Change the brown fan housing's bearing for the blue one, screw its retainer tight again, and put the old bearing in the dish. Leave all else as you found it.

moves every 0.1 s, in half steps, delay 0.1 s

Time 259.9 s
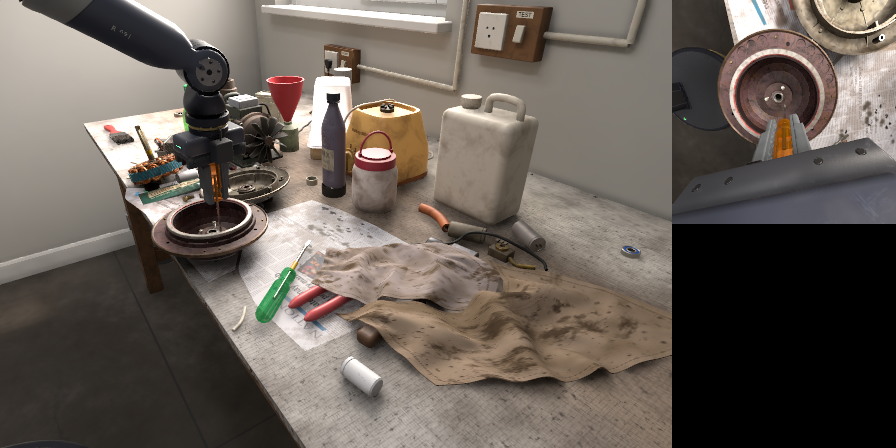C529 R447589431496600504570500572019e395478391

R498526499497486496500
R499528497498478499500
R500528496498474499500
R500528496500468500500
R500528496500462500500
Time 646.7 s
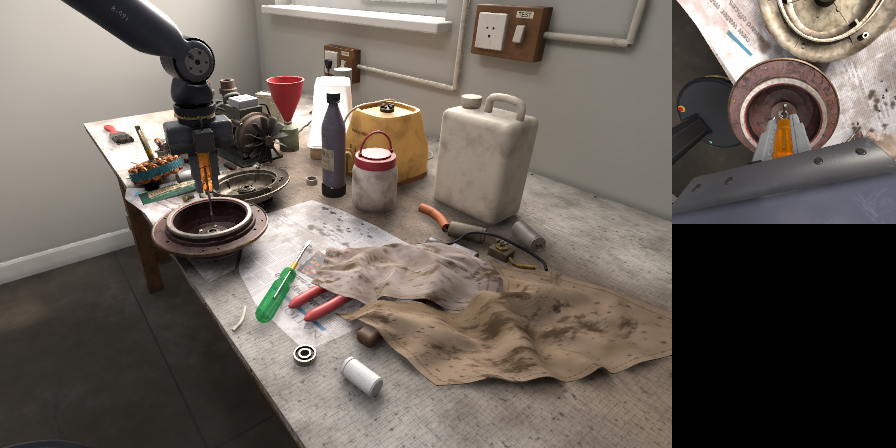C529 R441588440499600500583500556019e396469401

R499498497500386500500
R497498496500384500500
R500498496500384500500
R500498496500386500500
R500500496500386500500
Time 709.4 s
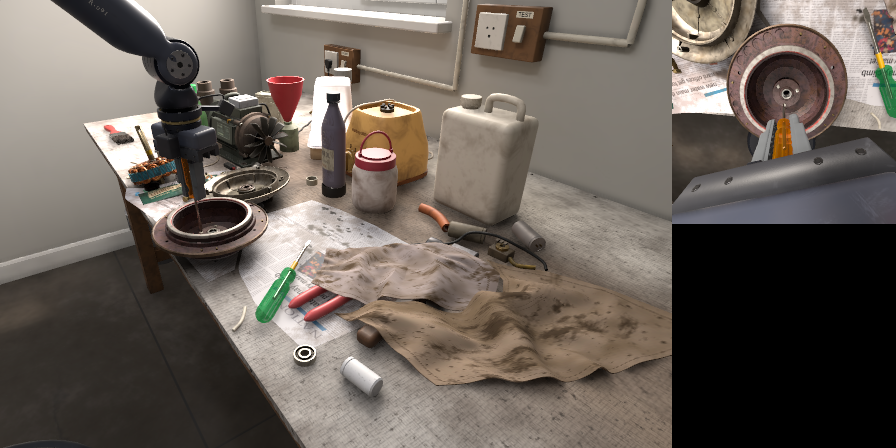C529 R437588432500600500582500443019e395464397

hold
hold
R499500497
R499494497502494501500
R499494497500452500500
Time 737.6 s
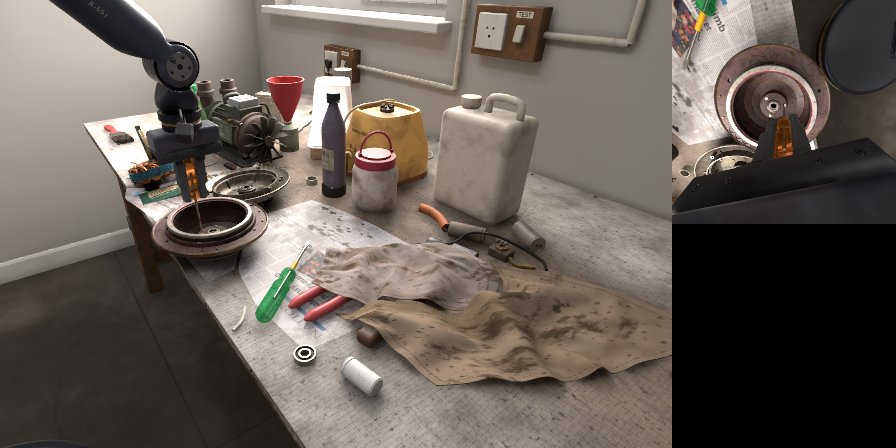C529 R437588431500600501410500457019e395464397

R500506496498622499500
R500506496500620500500
R498506495500620500500
R497506496498622499500
R497506496497620501500
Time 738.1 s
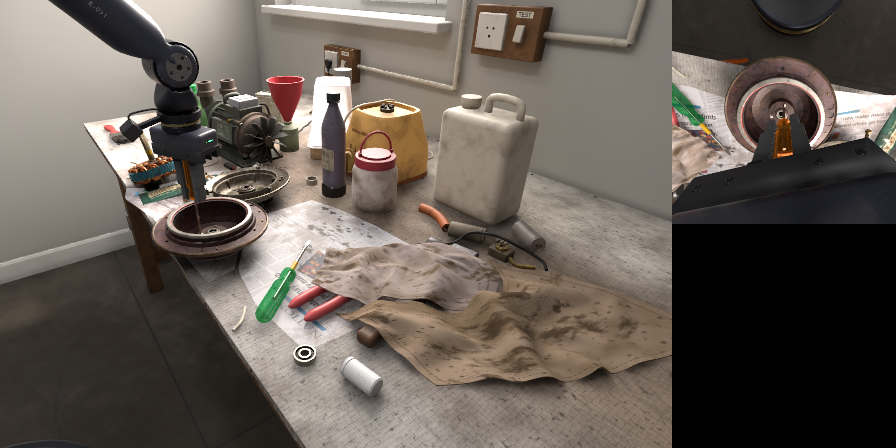C529 R437588431500600501416499555019e395464397

R499506497499620502500
R497506496500622500500
R497506496498622499500
R499506497498620499500
R499506497499620502500
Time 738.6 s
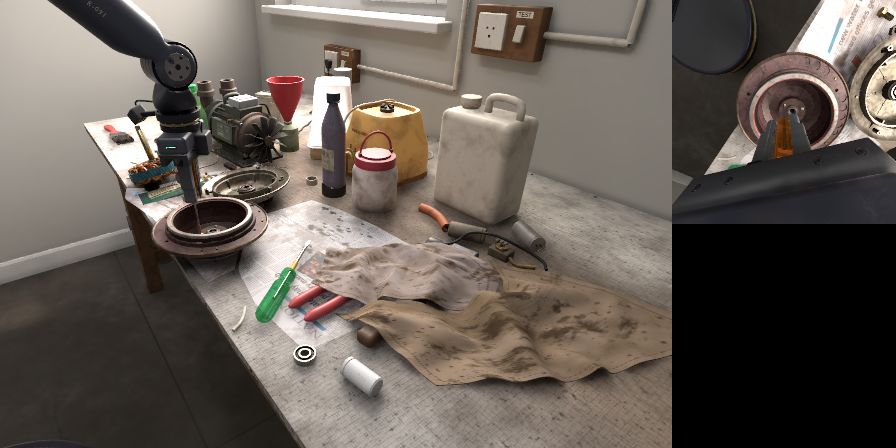C529 R437588432500600500524500597019e395464397

R499506497500620500500
R499506497500620500500
R499506497500620500500
R499506497499622502500
R499506497499620502500
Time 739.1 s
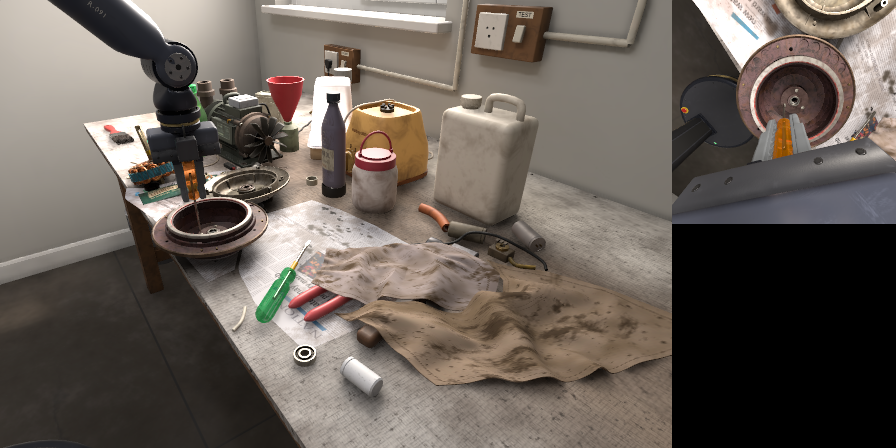C529 R437588432500600501598500521019e395464397

R499506497497620501500
R499506497498614499500
R499506497500570500500
R499506497500526500500
hold
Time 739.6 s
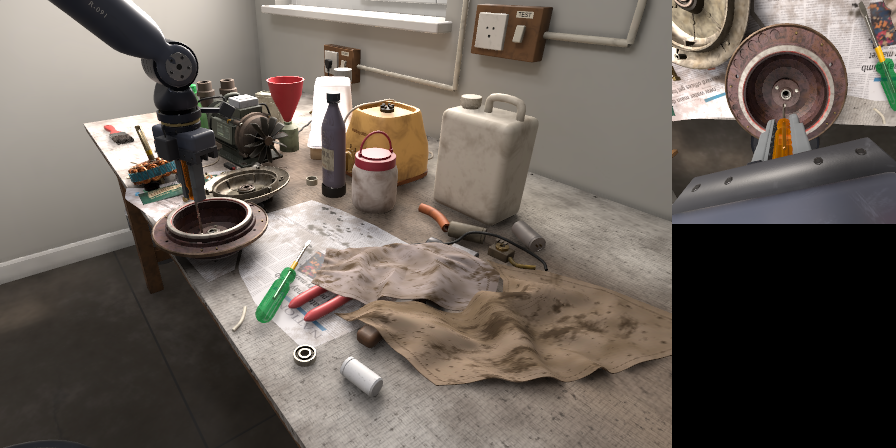C529 R437588432500600501580500439019e395465397

hold
R499500497
R499494497500494500500
R499494497500452500500
R499496497500406500500
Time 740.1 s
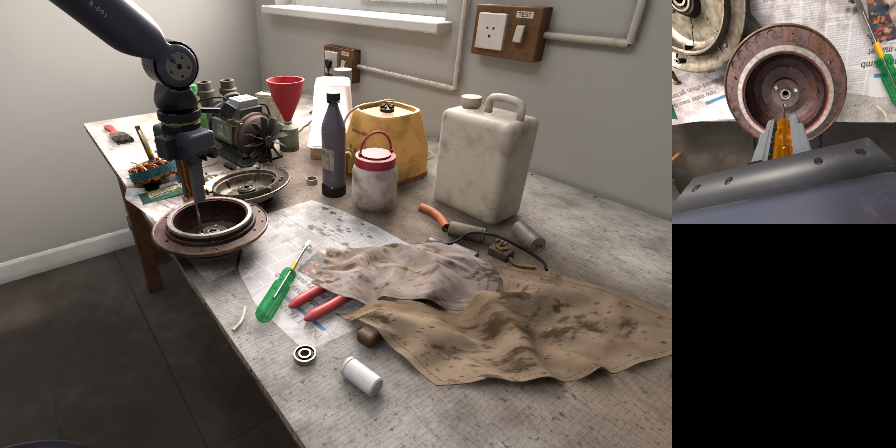C529 R437588432500600500580500441019e395464397

R497498496500386500500
R497498496500384500500
R499498497500382500500
R499498497500382500500
R499498497500382500500
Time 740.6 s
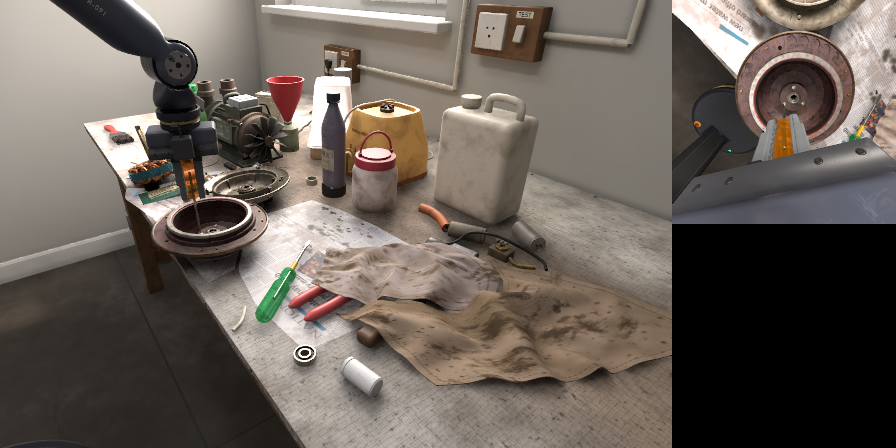C529 R437588432500600500593500536019e395464397

R499498497500384500500
R499498497500382500500
R499498497500380500500
R499498497500382500500
R502498496500382500500
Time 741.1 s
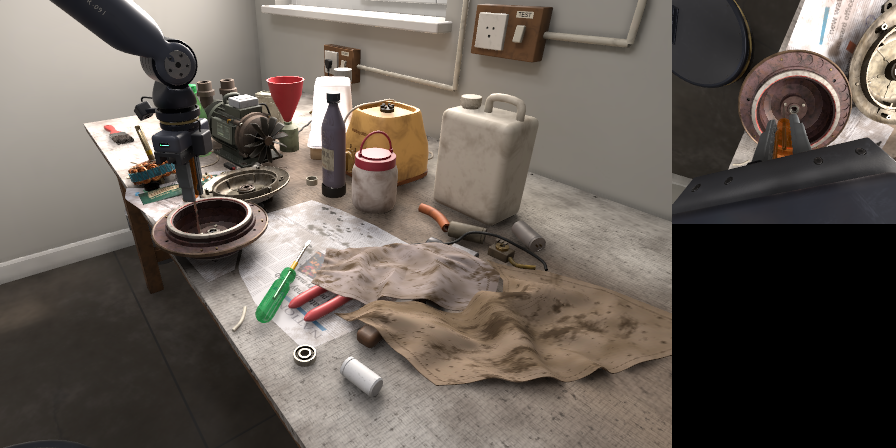C529 R437588431500600500508500600019e395464397

R501498498500382500500
R501500498500382500500
R500500500500382500500
R501498498500382500500
R499498497500382500500
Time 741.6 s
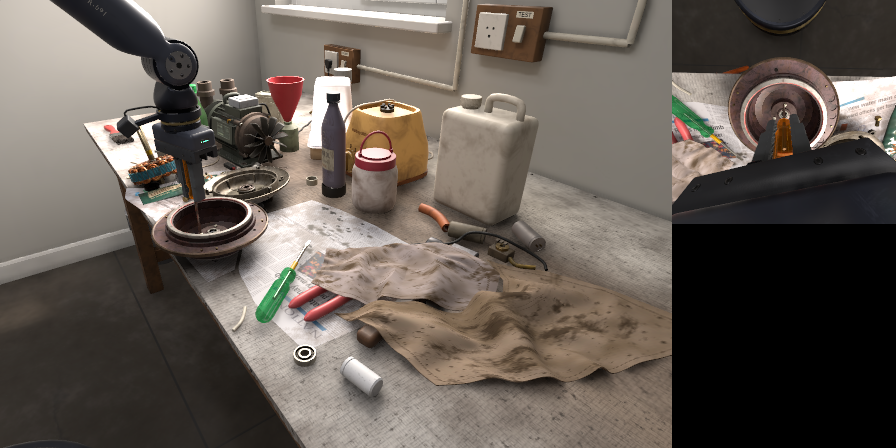C529 R437588431500600500408500540019e395464397

R500498500500382500500
R500498500500382500500
R500498500500382500500
R498500499500384500500
R498500499500382500500
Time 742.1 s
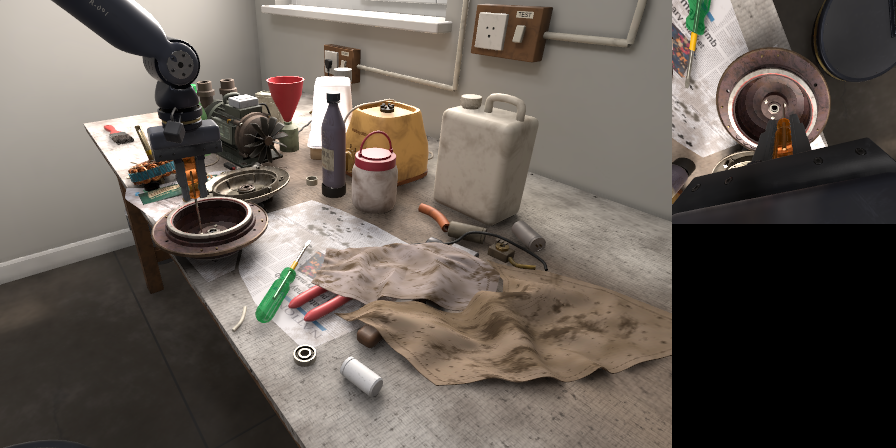C529 R437588431500600500424500435019e395464397

R498498499501382498500
R500498500503382499500
R498498499500380500500
R498498499500392500500
R498504499500434500500
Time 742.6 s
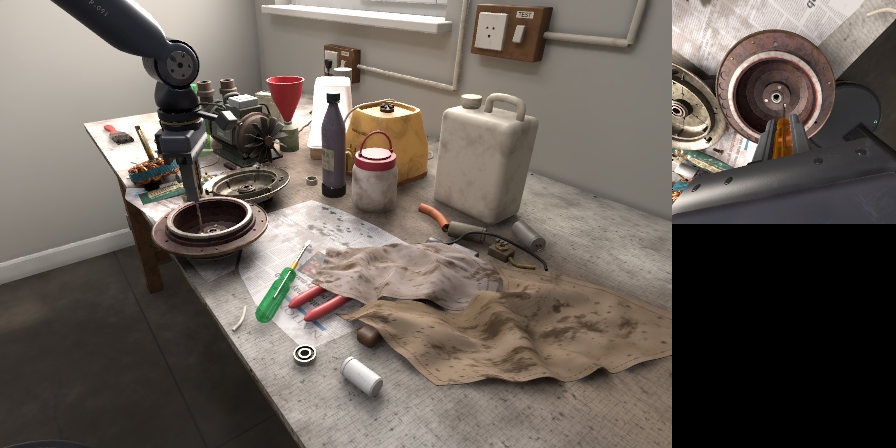C529 R437588432500600500525500403019e395464397

R499508497500484500500
R499506497500546500500
R499506497500594500500
R501506498500614500500
R502506496500620500500
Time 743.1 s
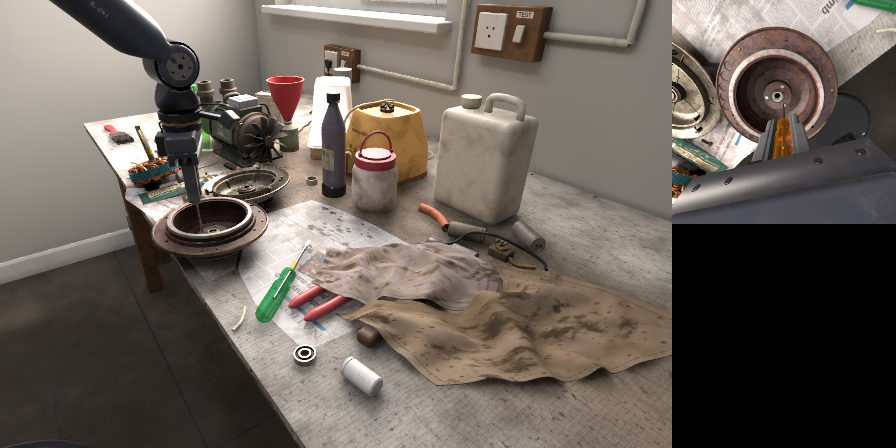C529 R437588432500600500509500400019e395465398

R500506496500620500500
R500506496501622498500
R499506497501622498500
R499506497500620500500
R500506496500620500500
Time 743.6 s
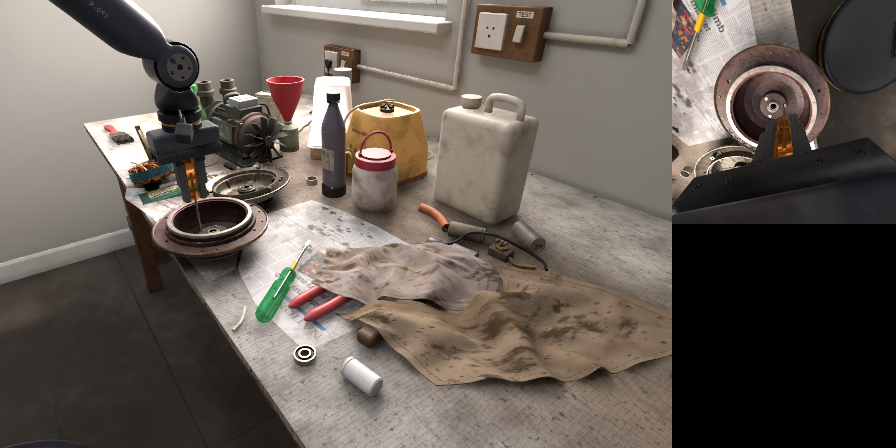C529 R437588431500600500409500458019e395465397

R500506496500620500500
R500506496498620499500
R499506497498620499500
R499506497498622499500
R499506497500620500500
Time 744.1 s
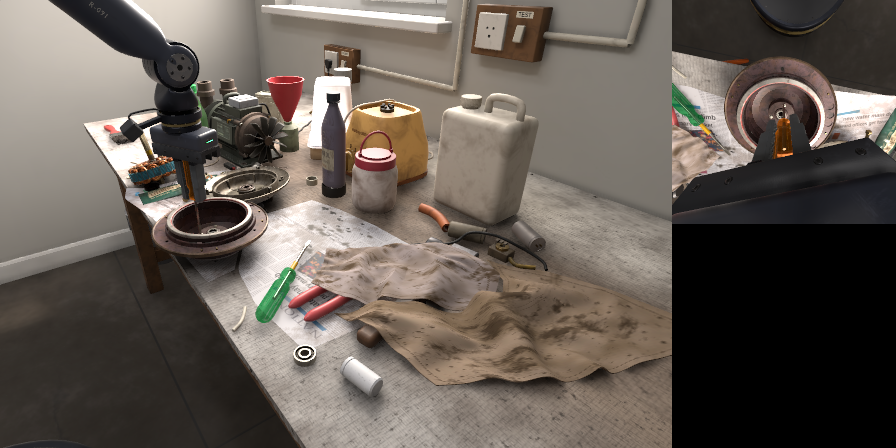C529 R437588431500600500416500554019e395465397

R497506496500622500500
R497506496498622499500
R499506497498620499500
R499506497500620500500
R499506497500620500500
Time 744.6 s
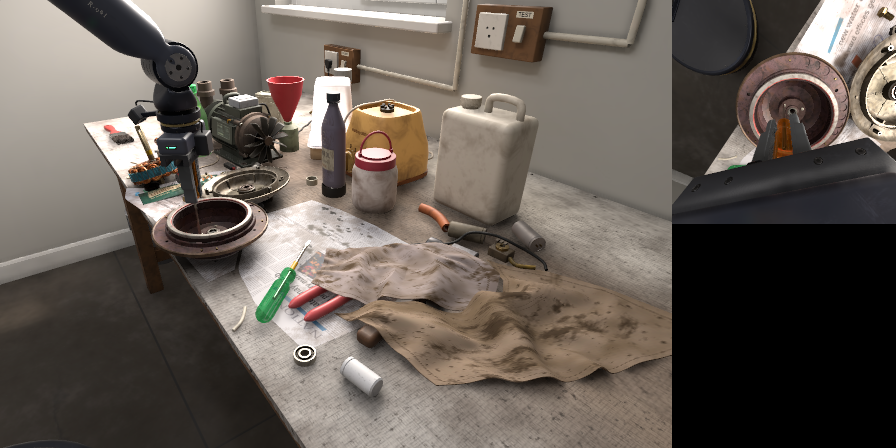C529 R437589432500600500523500597019e395464397

R499506497500622500500
R499506497497620501500
R499506497497620501500
R499506497500622500500
R499506497500620500500
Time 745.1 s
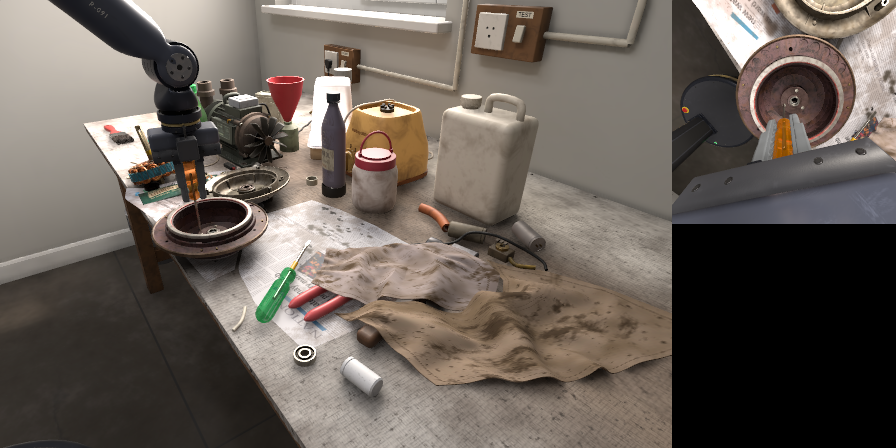C529 R437589432500600500598500521019e395465397

R499506497500620500500
R499506497499612502500
R499506497500572500500
hold
hold
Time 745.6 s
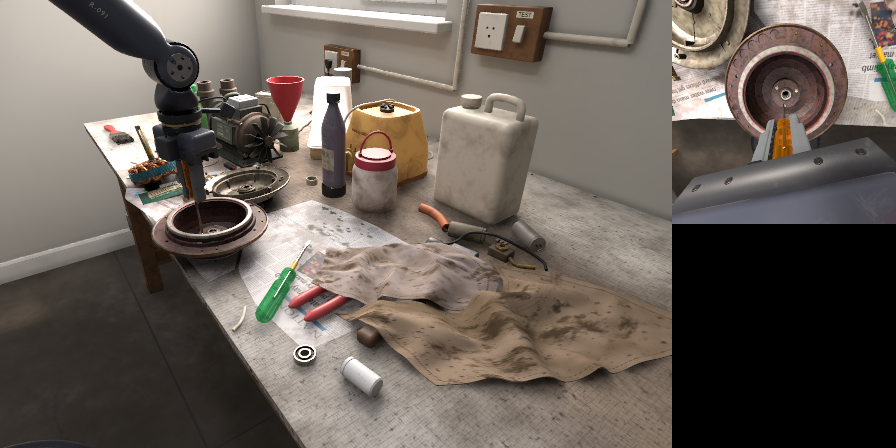C529 R437589432500600501579500439019e395465397

hold
R499500497499502502500
R499494497499494502500
R499494497500454500500
R496496498500410500500
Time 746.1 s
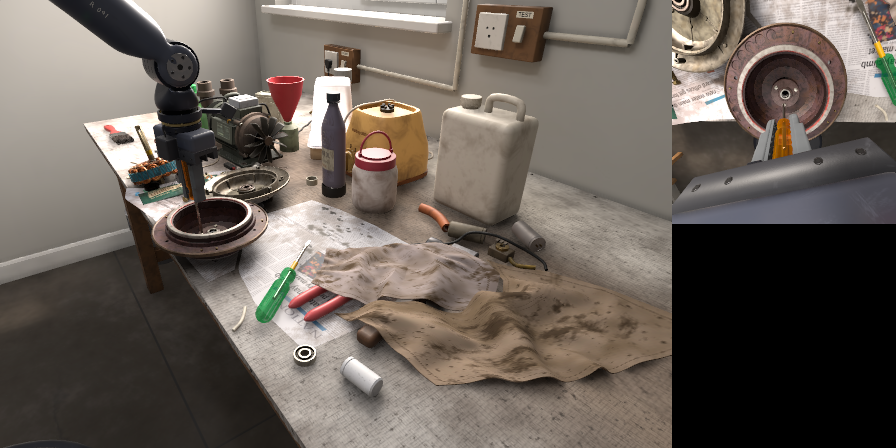C529 R437588432500600500580500441019e395465397

R496498498500388500500
R499498497500384500500
R499498497500384500500
R499498497500384500500
R499498497502386501500
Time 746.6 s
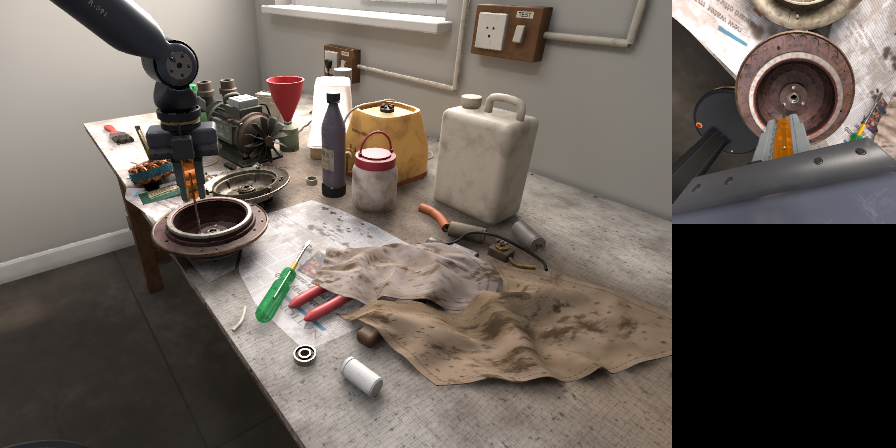C529 R437588432500600500594500534019e395464397

R500498496502386501500
R500498496500386500500
R499498497500386500500
R499498497500384500500
R499500497500384500500
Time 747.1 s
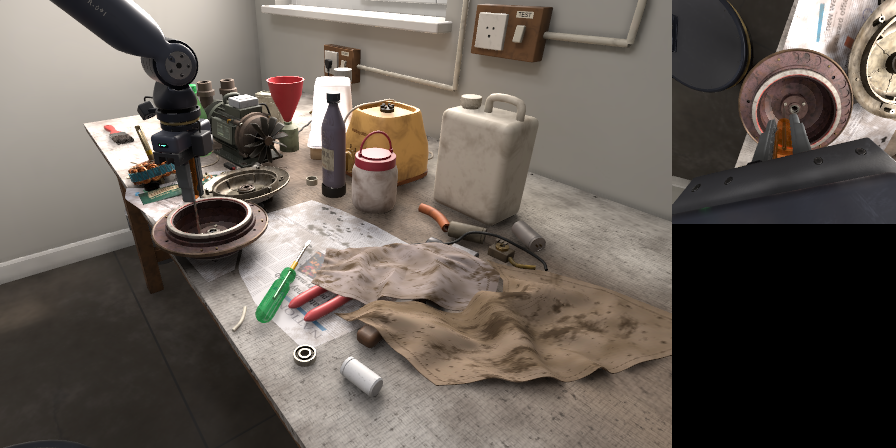C529 R437588431500600500503500600019e395464397

R501500498500386500500
R501500498500392500500
R501504498500434500500
R499508497500484500500
R498506499500544500500
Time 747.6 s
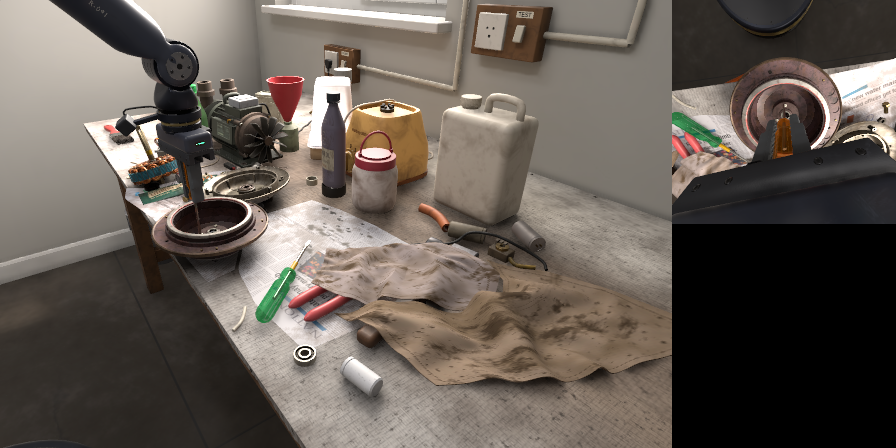C529 R437589431500600500428500570019e395465397

R496506498500592500500
R498504499501614498500
R498504499501616498500
R498504499500618500500
R498506499500618500500
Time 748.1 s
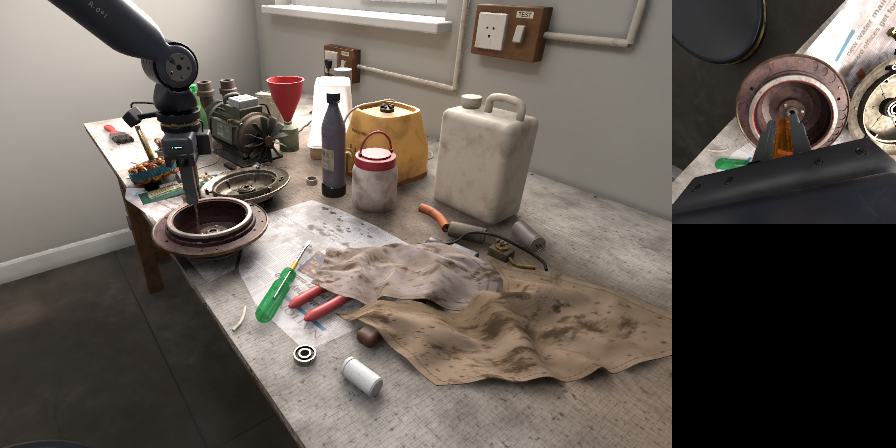C529 R437589431500600500507500600019e395465397

R498506499500618500500
R498506499500618500500
R498506499500616500500
R498506499501616498500
R500506500501618498500
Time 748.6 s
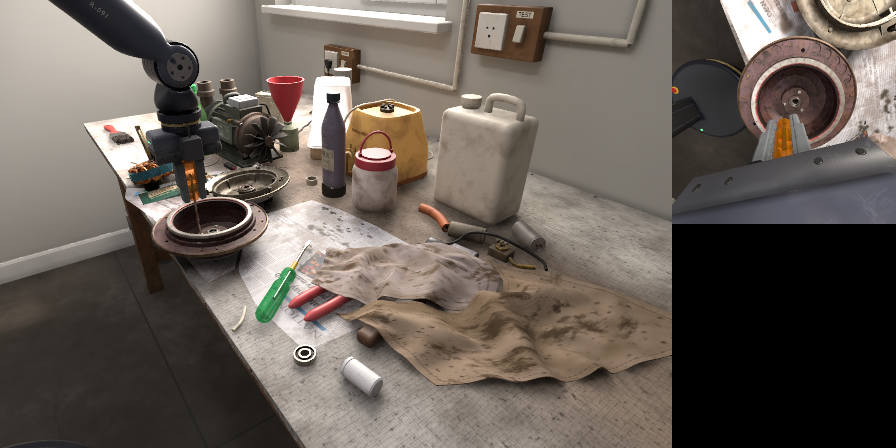C529 R437589432500600500592500540019e395465398

R500506500500618500500
R500506500500618500500
R498506499501610498500
R498502499501570498500
hold
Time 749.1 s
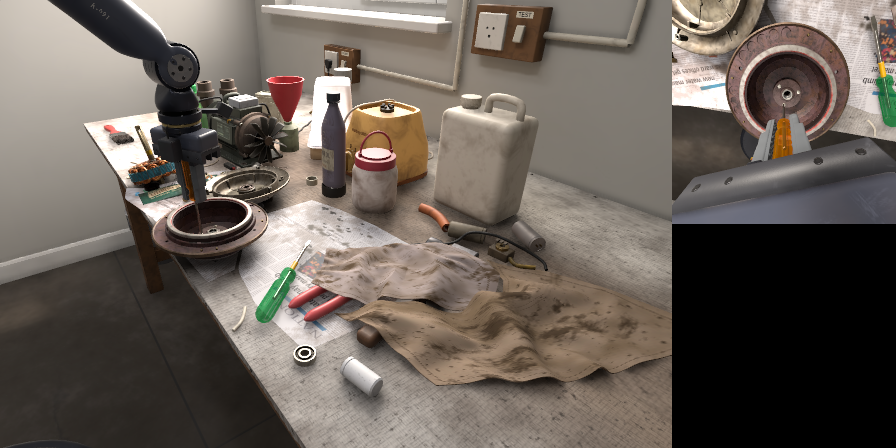C529 R437589432500600500582500443019e395465398

R501502498502506501500
hold
hold
R498498499
R498494499500494500500
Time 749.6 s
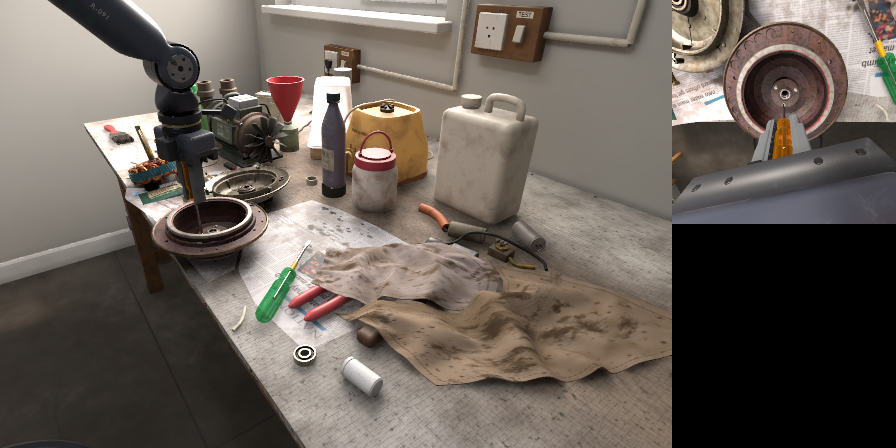C529 R437589432500600500579500439019e395465398

R498492499500458500500
R499490497500418500500
R497490496500396500500
R499490497500392500500
R498490499502392501500
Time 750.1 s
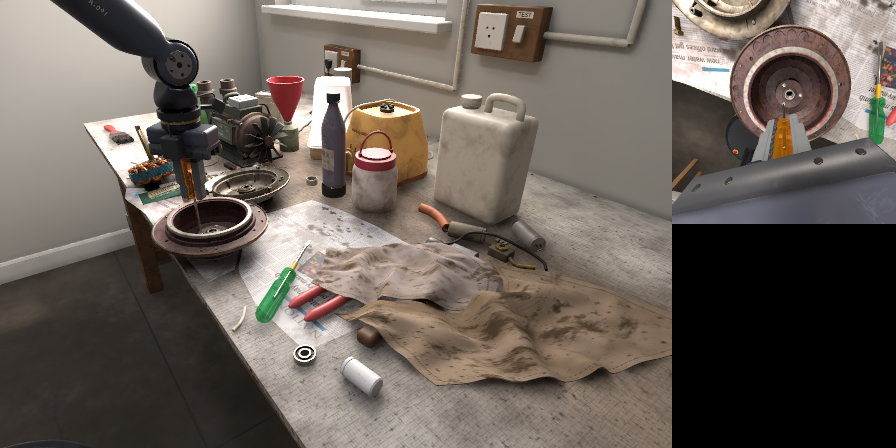C529 R437587432500600500600500497019e394464397

R499492497502394501500
R497494496500396500500
R499494497500394500500
R499496497500394500500
R501498498500392500500
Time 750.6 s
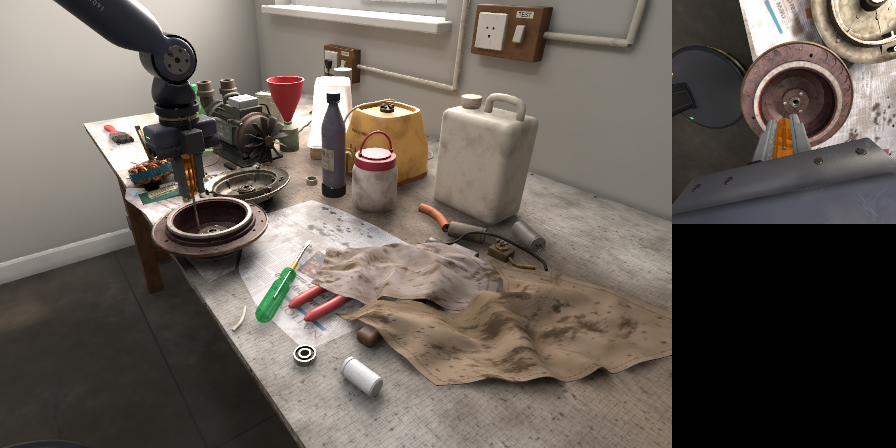C529 R436586432500600500556500583019e394463396

R499498497500392500500
R499498497500394500500
R500498500500394500500
R500498500500394500500
R498498499500394500500
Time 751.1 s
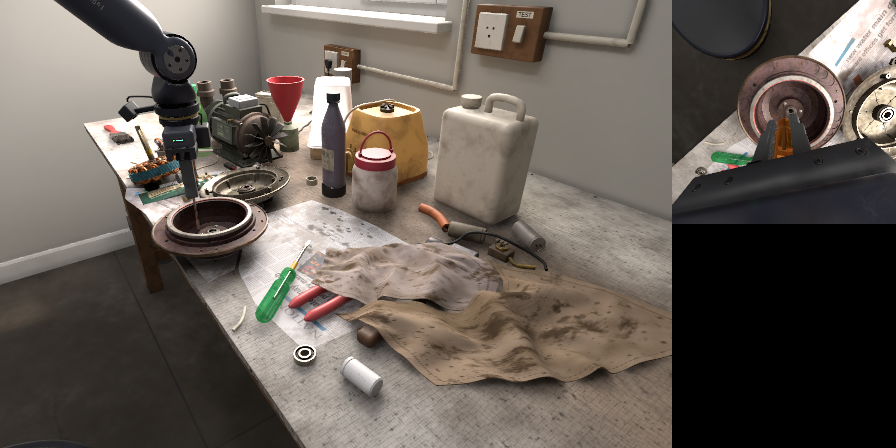C529 R437586432500600500468500595019e394463397

R499498497500392500500
R501498498500392500500
R501498498500394500500
R500500500500394500500
R500500500500394500500
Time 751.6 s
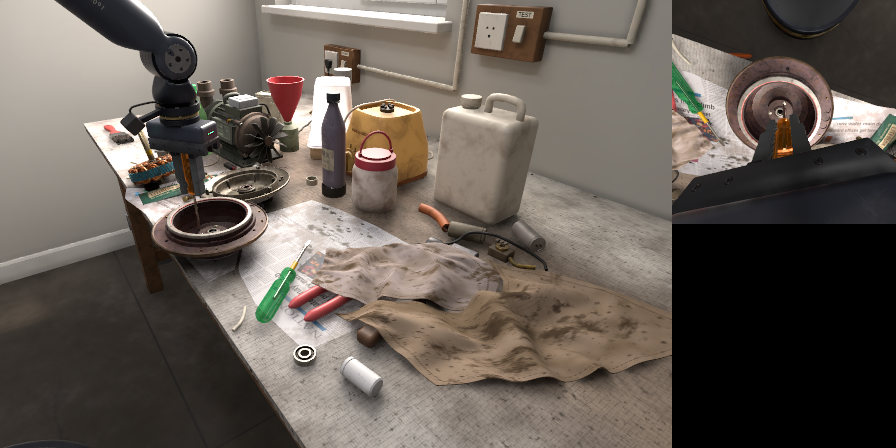C529 R437586432500600500403500523019e394463397

R500498500500392500500
R498498499500400500500
R498498499500440500500
R498498499500478500500
hold
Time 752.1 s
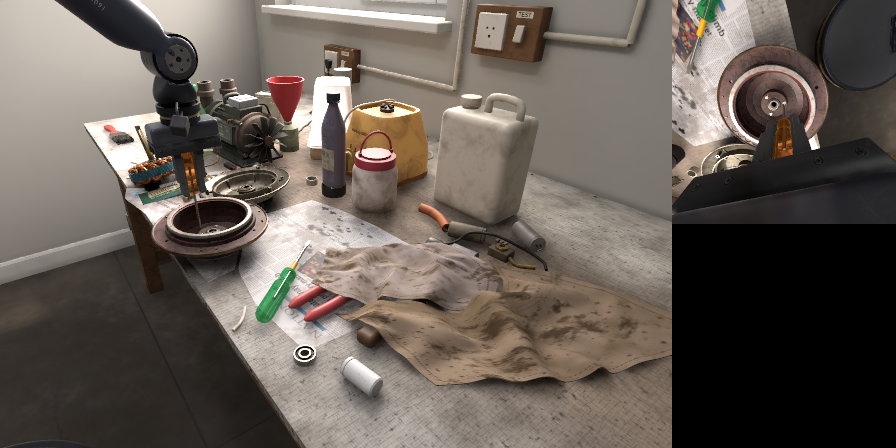C529 R437586432500600500419500441019e394463397

hold
hold
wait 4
R496504503492500494500
R494508508483500485500
R490510511477500483500
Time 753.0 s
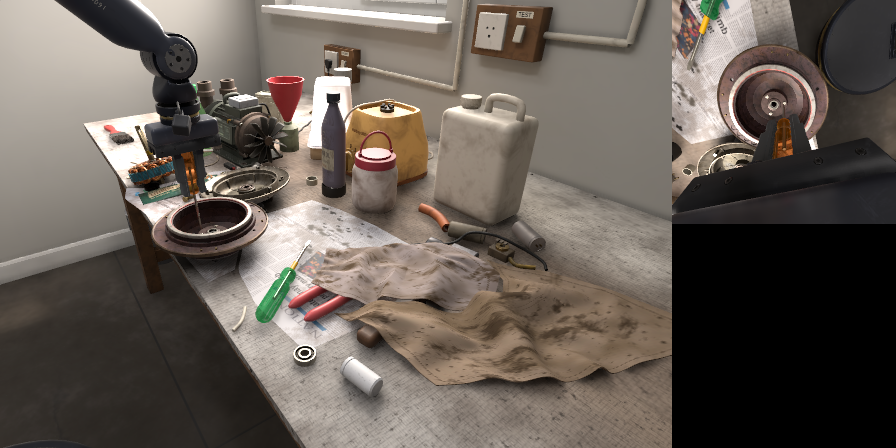C529 R437586432502600497420500439019e393464398

R490510511479500483500
R495508506487500490500
R497506501
hold
hold
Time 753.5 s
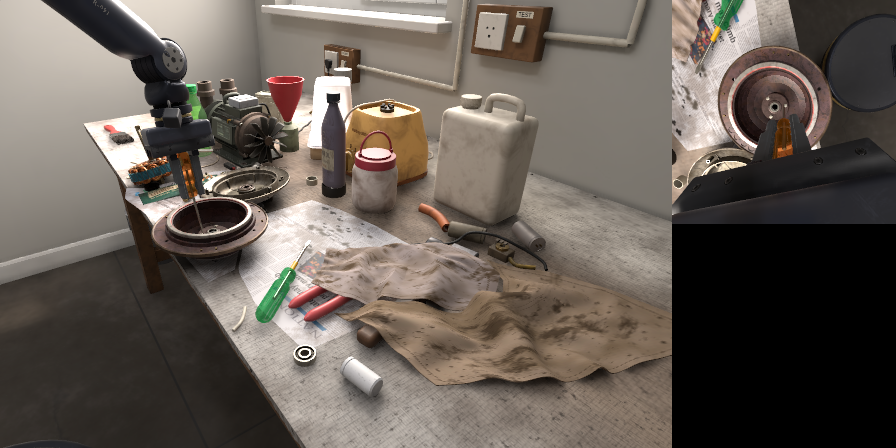C529 R435589435513598483420500439019e390467405

R499500497
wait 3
R499500497502508501500
R497500496502522501500
R499502497500532500500
R504502500499534502500
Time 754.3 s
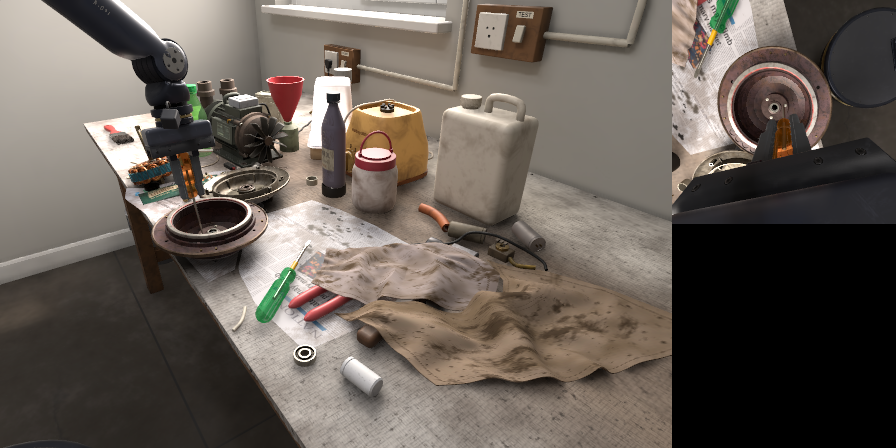C529 R435589435511598483414500448019e391467405

R508502502499534502500
R508500502500534500500
R506502501501534498500
R505502498503534499500
R502500496503534499500
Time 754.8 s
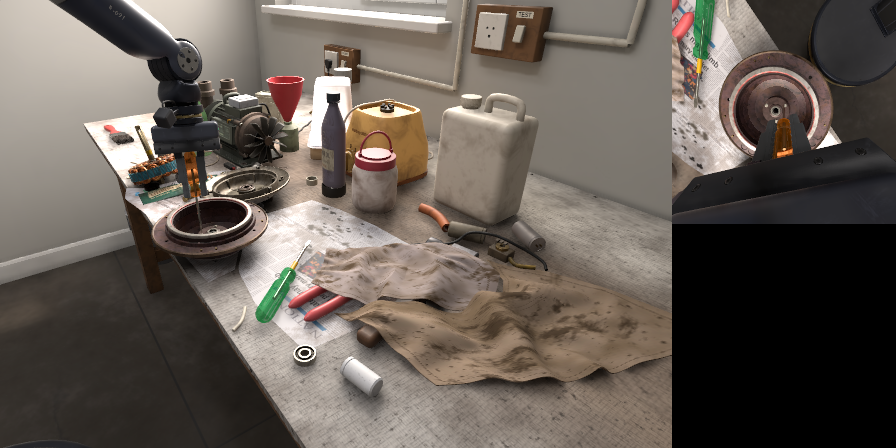C529 R436589435504598479402500479019e393470406

R499500497500534500500
R499502497500534500500
R504502497500534500500
R508502497500534500500
R508500497500534500500
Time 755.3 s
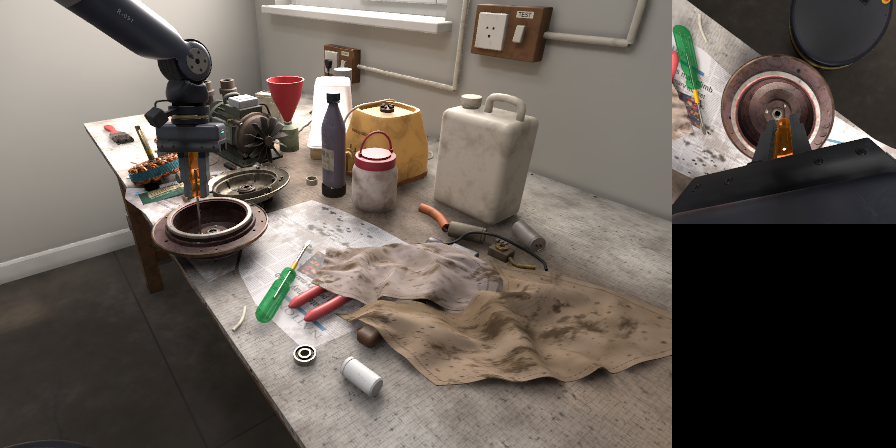C529 R437589435497598479401500511019e396472406

R506500496501534498500
R504500495501534498500
R502502496501534498500
R499502497500534500500
R499500497500534500500
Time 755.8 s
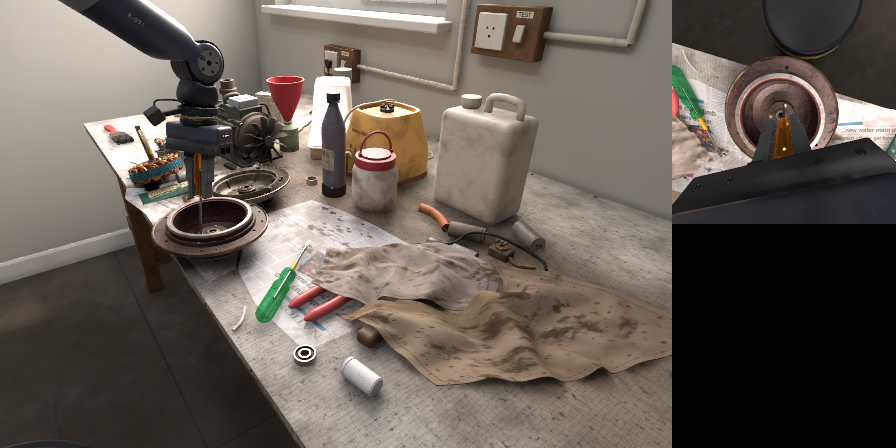C529 R438589435491598481409500542019e398474405

R503500495502534501500
R505500494502534501500
R506500492500534500500
R505500494501534498500
R503500495499534497500
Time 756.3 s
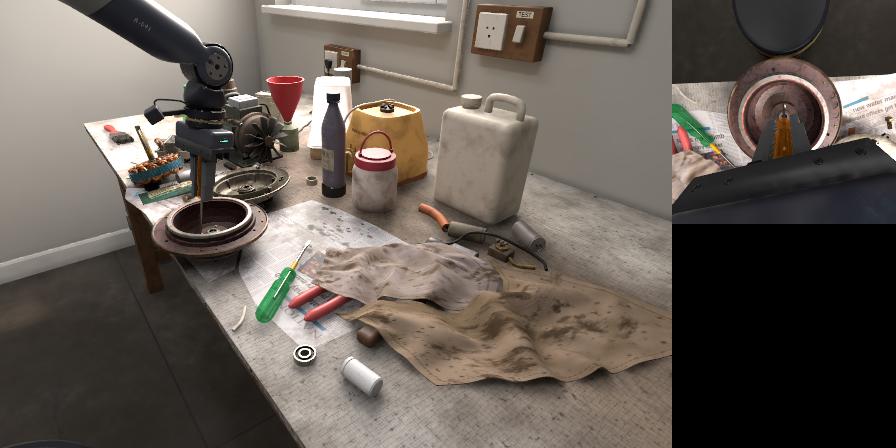C529 R439589434485598485426499567019e400475403

R500502496499534497500
R498498499502486501500
hold
hold
hold
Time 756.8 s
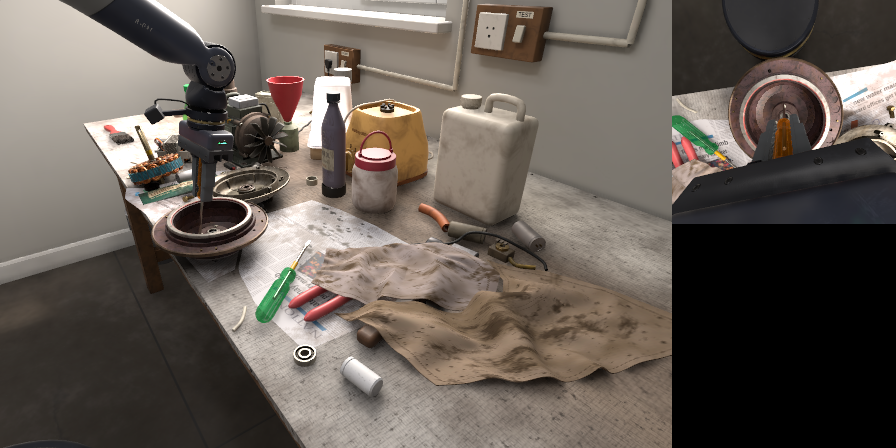C529 R439589434484598487430498572019e401475402

hold
R494500493505500489500
R488504488512500479500
R485510484517500477500
R487518485518500482500
R492524489510500489500
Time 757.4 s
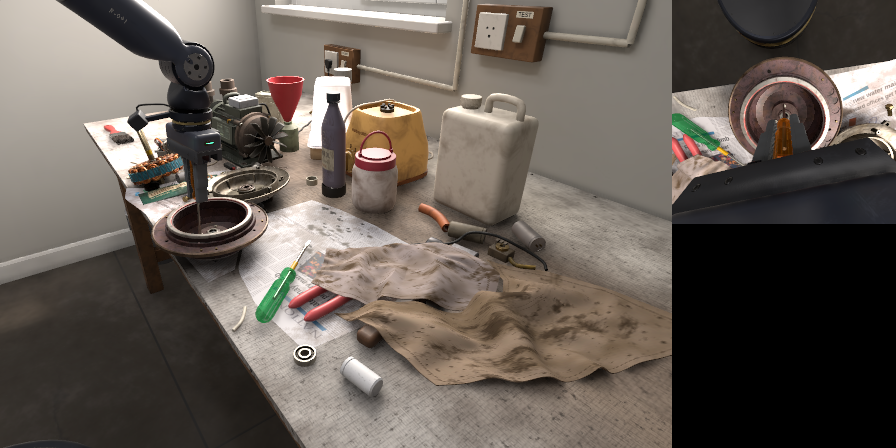C529 R437589432497600497430500572019e396466398

R496528494
hold
hold
hold
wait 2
R500530496498504499500
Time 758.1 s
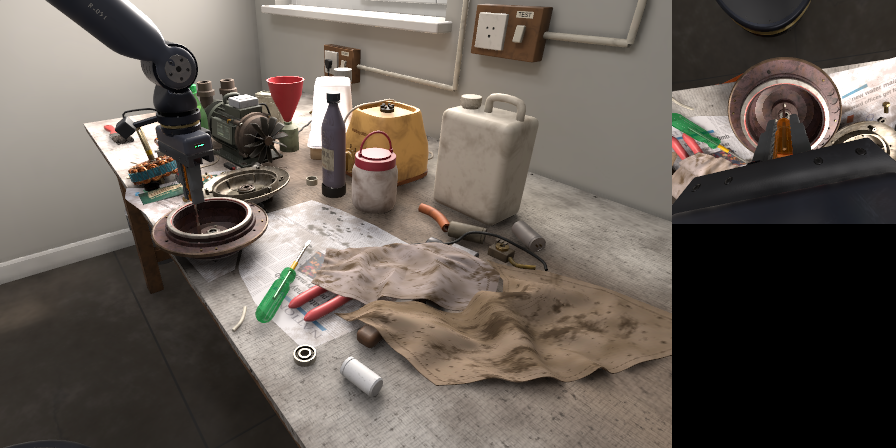C529 R437589432500600500430500572019e395465398

R500530496498510499500
R500530496498512499500
R499530497498512499500
R497530496498512499500
R498530495500514500500
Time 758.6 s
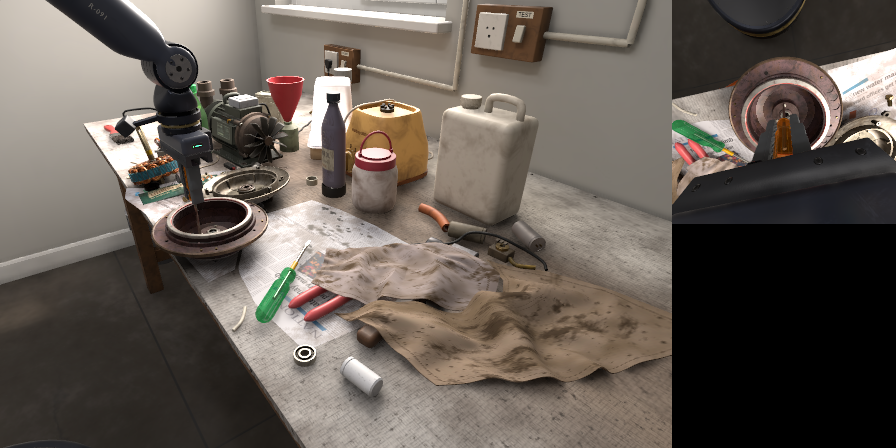C529 R437589432501600500437501578019e395465398

R500530496500514500500
R500530496499514502500
R502500501500496500500
hold
hold
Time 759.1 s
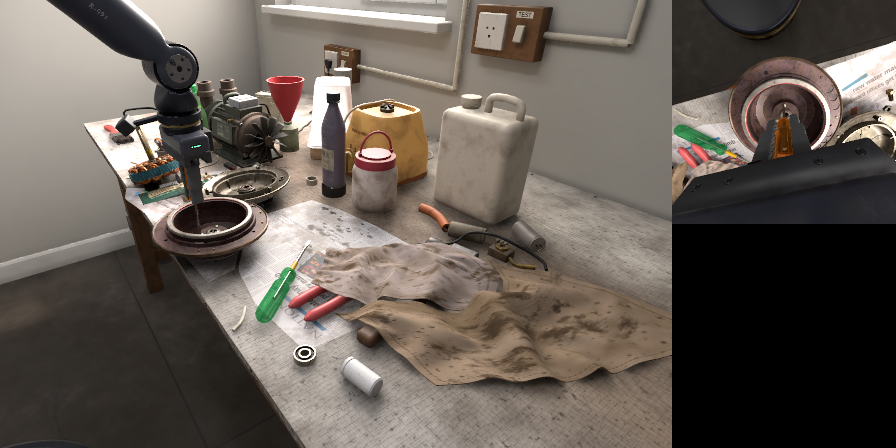C529 R437589432500600500438500579019e395465397

hold
hold
R501500498501496498500
R501496498499490497500
R501492498
R501488498500496500500
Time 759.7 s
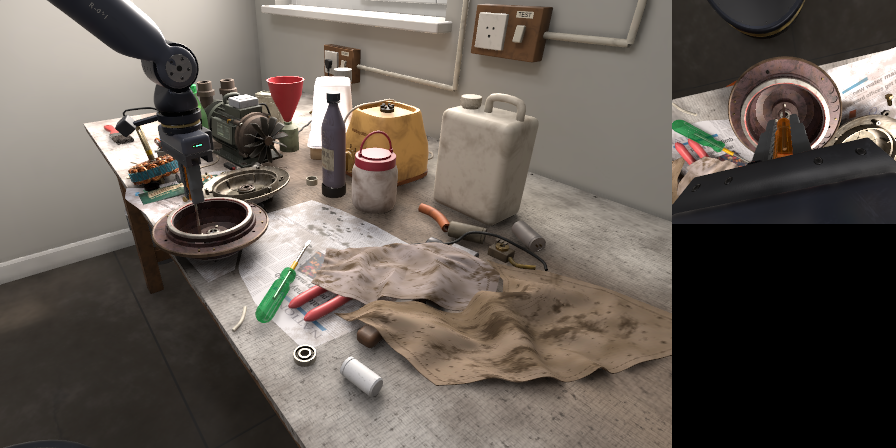C529 R437589432501600500435500576019e395465397

hold
R498496499500500500500
hold
hold
R499472497500548500500
